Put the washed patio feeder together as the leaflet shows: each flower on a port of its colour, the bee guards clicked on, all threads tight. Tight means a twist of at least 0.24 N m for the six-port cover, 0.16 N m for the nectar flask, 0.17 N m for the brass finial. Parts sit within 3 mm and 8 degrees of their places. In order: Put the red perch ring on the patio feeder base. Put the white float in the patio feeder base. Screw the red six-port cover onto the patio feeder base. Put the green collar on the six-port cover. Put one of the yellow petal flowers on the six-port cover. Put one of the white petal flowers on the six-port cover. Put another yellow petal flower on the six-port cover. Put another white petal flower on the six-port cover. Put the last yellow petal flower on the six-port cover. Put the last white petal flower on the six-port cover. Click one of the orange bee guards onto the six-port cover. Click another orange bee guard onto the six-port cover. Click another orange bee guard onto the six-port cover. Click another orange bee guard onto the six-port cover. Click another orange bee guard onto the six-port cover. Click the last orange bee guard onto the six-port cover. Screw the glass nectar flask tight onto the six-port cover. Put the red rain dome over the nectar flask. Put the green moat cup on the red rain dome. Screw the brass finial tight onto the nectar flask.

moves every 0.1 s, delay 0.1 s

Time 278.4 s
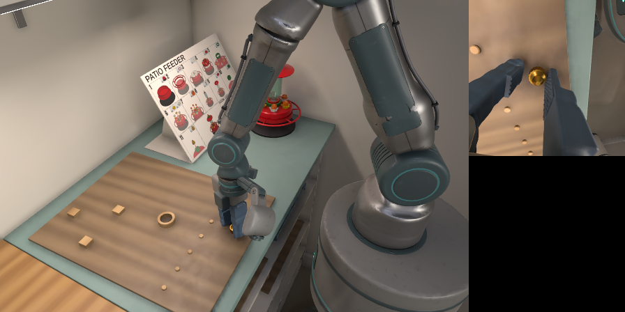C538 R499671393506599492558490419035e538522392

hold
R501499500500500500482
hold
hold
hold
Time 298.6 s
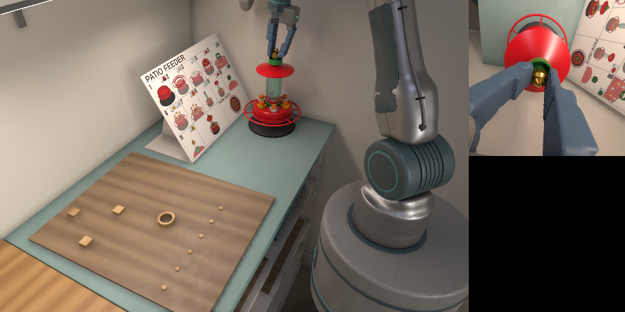C538 R530609523491600505416490554023e568524433

R496499496500467500500
R498498492500454501500
R500498490500447501500
R502499490499444501500
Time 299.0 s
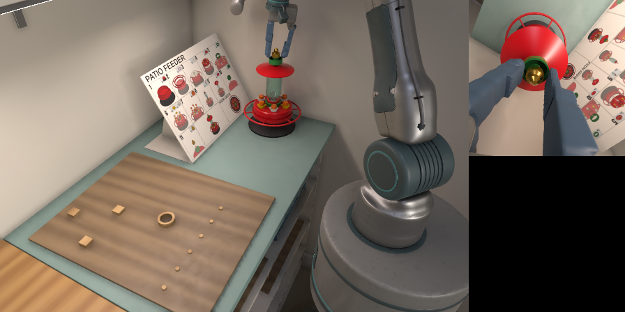C538 R528609522490599501401490506034e567524434

R503499491499443501500
R504498492499443501500
R506498492500443500500
R507499493500443500500
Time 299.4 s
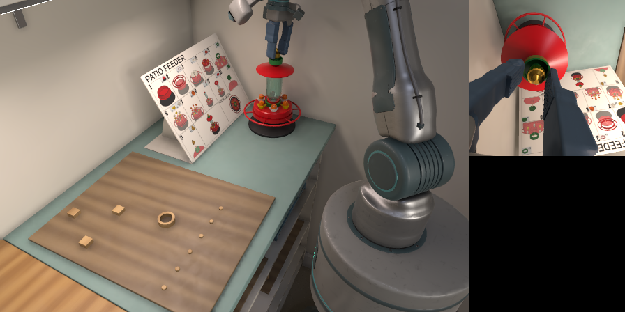C538 R529609519492599492428489431034e567525436

R508499494499443500500
R509499496499443500500
R509498498499443501500
R509498500500443500500
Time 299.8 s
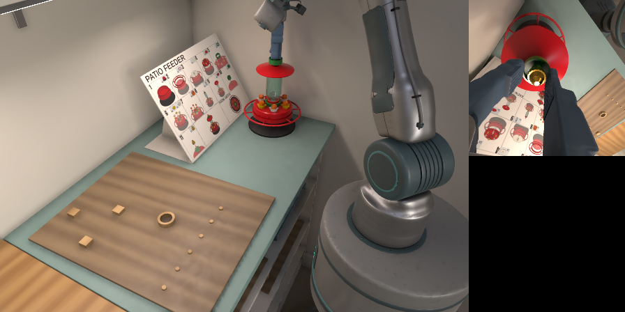C538 R532609518500599489503489401034e566526437

R508499502500443500500
R507499503500443500500
R506499504500443500500
R505498505500443500500
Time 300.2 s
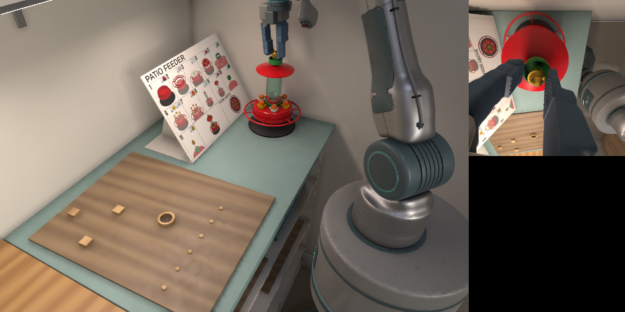C538 R535609519508599493576489436034e565526437

R503498506500445500500
R501498506500451500500
R499499504500459500500
R498499502501476500500
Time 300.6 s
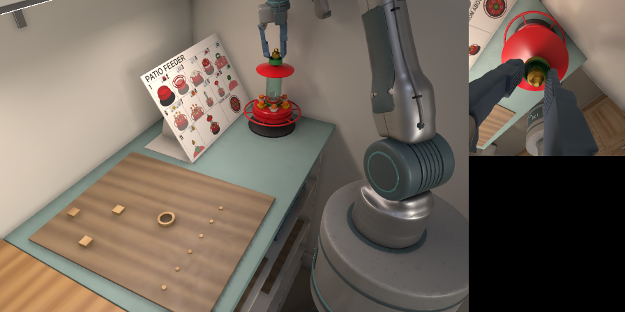C538 R536609522511599499599489505034e565526436

R499498499501491500500
hold
hold
hold
hold
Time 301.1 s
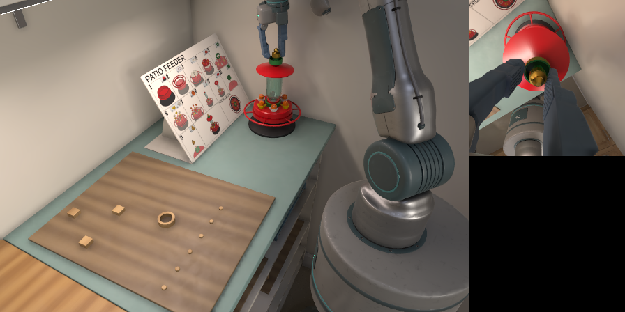C538 R536609523511599502597489520034e565525435

hold
R500499498
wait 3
R500498498500500500482
hold
hold
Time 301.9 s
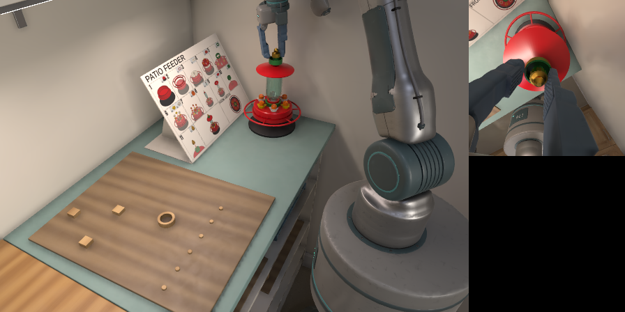C538 R535609522511599502597489520028e565525435

hold
R501499499
R501499499500500500491
R501499497500509500500
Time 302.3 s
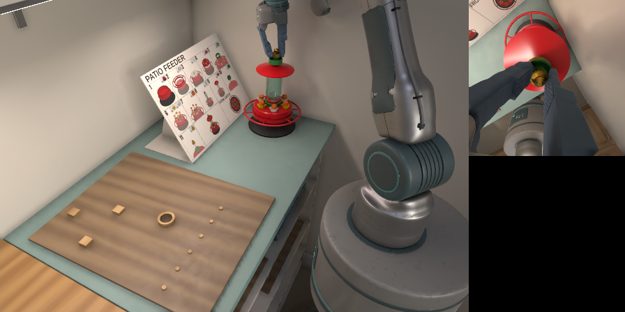C538 R535609522511599502597489520022e565525435

R502498495500524500500
R502498493500539500500
R500498492500550500500
R499498492500556500500
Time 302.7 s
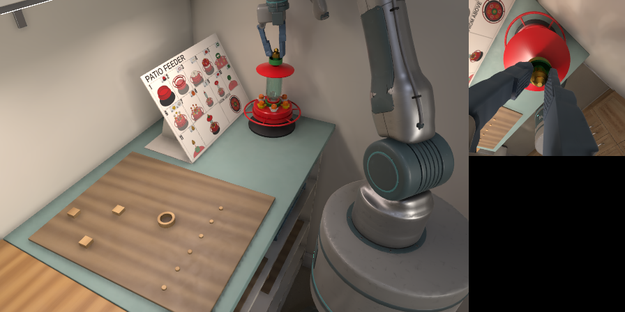C538 R535609521511599497597489480022e565526436

R498498492500557500500
R497498493500557499500
R496498494500557499500
R495499495500557500500
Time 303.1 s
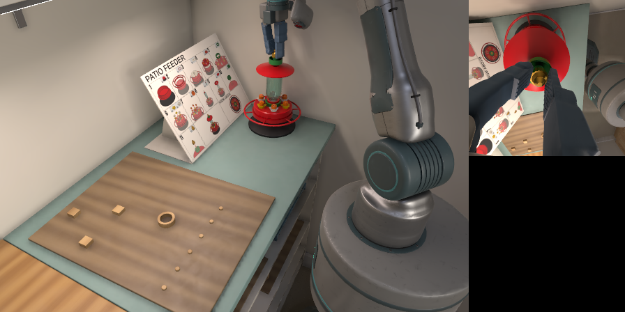C538 R534609519506599490551489415022e565527438

R494499496500557500500
R494499497501558500500
R494499499501558500500
R494499500500557500500
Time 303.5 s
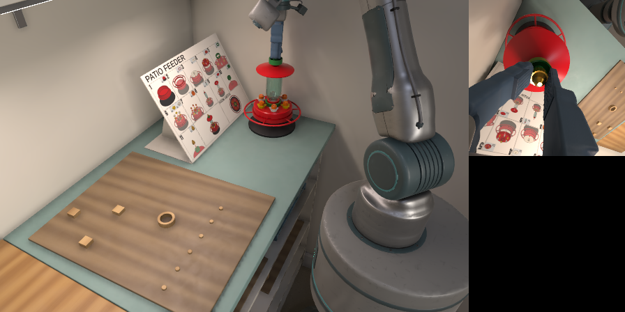C538 R532609519497599490471489405022e566527438

R495499501500557500500
R496499502500557499500
R496499504501558499500
R498499504501558499500
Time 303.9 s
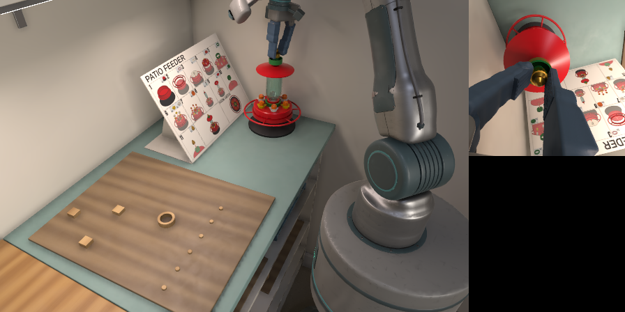C538 R530609520491599494410489457022e567525436

R499499504501557500500
R500499504501553500500
R501499504501547499500
R501499502501534499500
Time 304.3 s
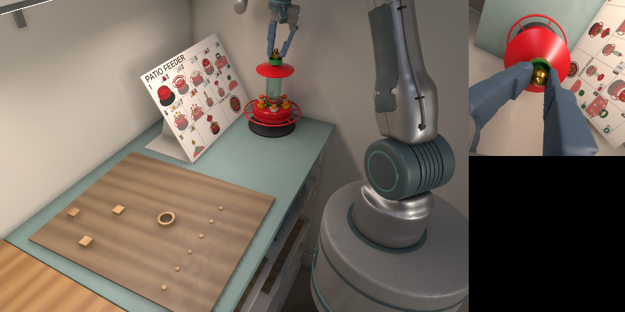C538 R529609523490599502407490534022e568524434

R501499500501516500500
hold
hold
R499499500500500500512
R497499500500498500500
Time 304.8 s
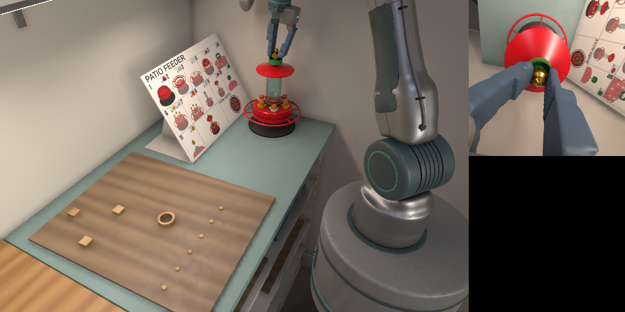C538 R530609523491599505416490554022e568523433

R496499499500484500500
R496499496500468500500
R498498492500454501500
R500497490500447501500
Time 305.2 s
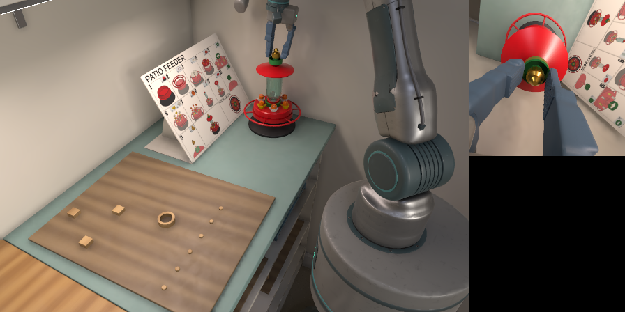C538 R528609523491600502406490533034e567524434

R501498490500444501500
R503499491500443501500
R504499491499443501500
R506498492499443501500
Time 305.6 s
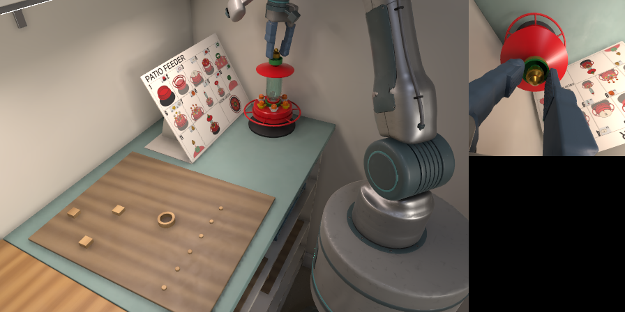C538 R528609520491599495411490456034e567525435

R507498493499443500500
R508499494500443500500
R509499496500443500500
R509498498499443500500
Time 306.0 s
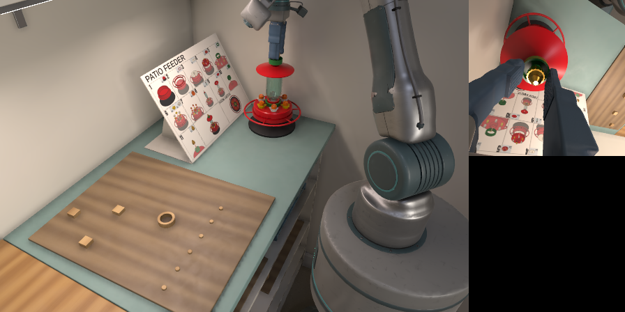C538 R531609518497599490472489404034e566526437

R509498500499443500500
R508499501499443500500
R507499503500443500500
R506498504500443501500
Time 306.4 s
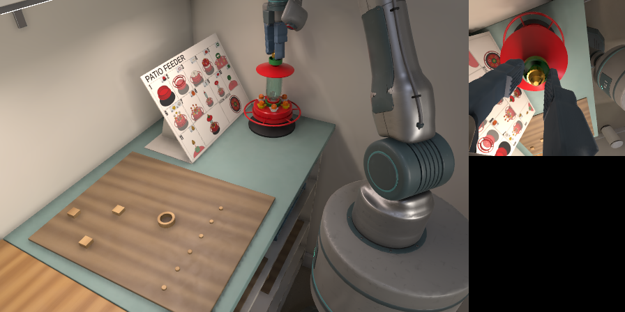C538 R535609518505599490552489415034e565526437

R505498505500444501500
R504499506500445500500
R501499506501450500500
R499499504501459500500
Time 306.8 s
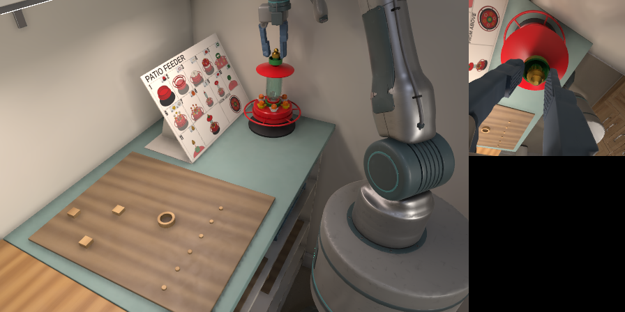C538 R536609520509599496595490471034e565526436

R498498501500476500500
R499499500500491500500
R500499499
hold
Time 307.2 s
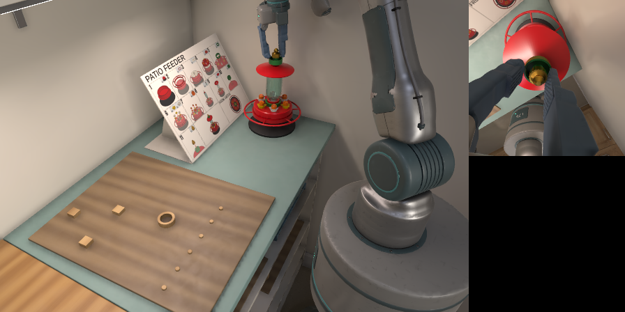C538 R536609522510599501597490520034e565525435

R501498498500501500482
hold
hold
hold
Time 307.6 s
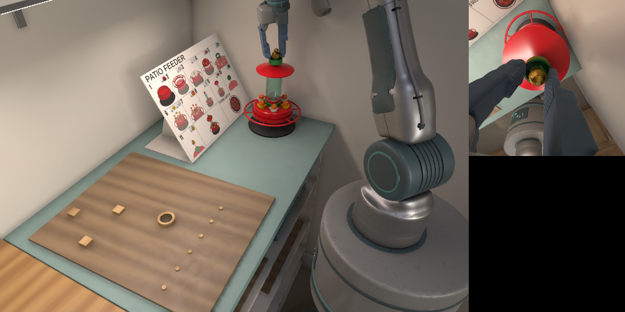C538 R536609522510599501598490519025e565525435

R502498498501502500500
R502498497501516500500
R502498495501532500491
R501498493500546499500
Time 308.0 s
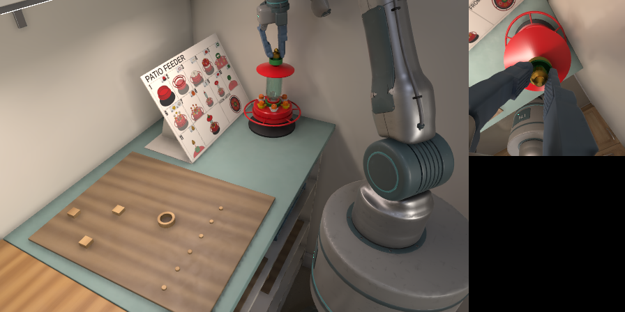C538 R536609522510599501599490511022e565525435

R500498492500554499500
R499498492500557499500
R497498492500558500500
R496498493500558500500
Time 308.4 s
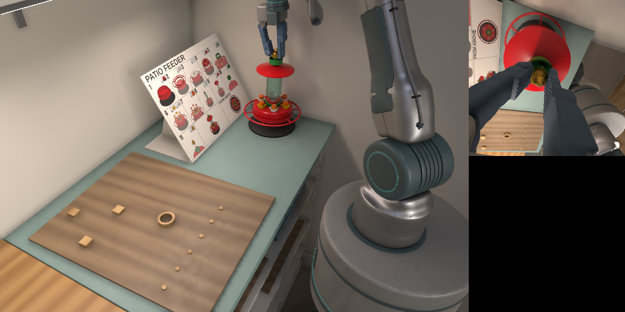C538 R535609520509599494581489443022e565526437

R496498494500558500500
R495498495500558500500
R494498497500558500500
R494498498500557500500
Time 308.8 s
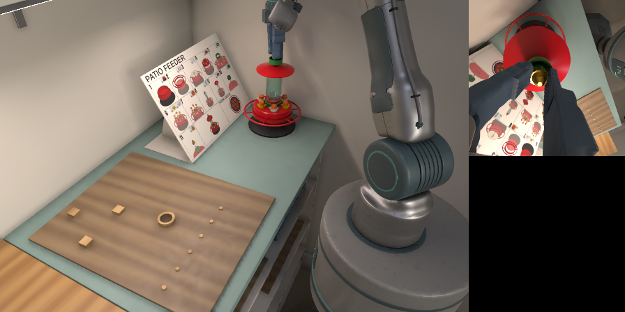C538 R533609519501599489512489401022e566527438

R494498499500557499500
R495498501500558499500
R495498502501558500500
R496498503501558500500
